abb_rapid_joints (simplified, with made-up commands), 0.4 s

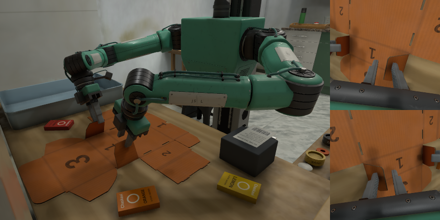R joints 78 26 -75 79 95 -76 50, 682 -40 68, 0 46 -89, 0 89 46, 30. L joints 82 37 -80 82 103 -74 42, 681 130 70, 0 -47 -88, 0 88 -47, 30. Torso joints 502. Base. Camera 976 649 423, -60 -68 -41, -74 67 -2
T_ROB_R: MoveAbsJ [78.3,26.1,-75.0,79.2,95.1,-76.2,50.0], v10, fine, tool0;
T_ROB_R: g_MoveTo 30.1;
T_ROB_L: MoveAbsJ [81.7,36.6,-80.5,81.8,103.2,-74.0,42.2], v10, fine, tool0;
T_ROB_L: g_MoveTo 30.4;
Set_torso [501.8];
Set_base [0.0,0.0,0.0];

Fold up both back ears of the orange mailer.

T_ROB_R: MoveAbsJ [75.9,22.5,-77.5,76.7,93.1,-72.0,50.2], v150, fine, tool0;
T_ROB_R: g_MoveTo 30.0;
T_ROB_L: MoveAbsJ [79.0,33.2,-82.4,80.7,100.8,-69.8,43.2], v150, fine, tool0;
Set_base [-0.2,-0.2,0.0];
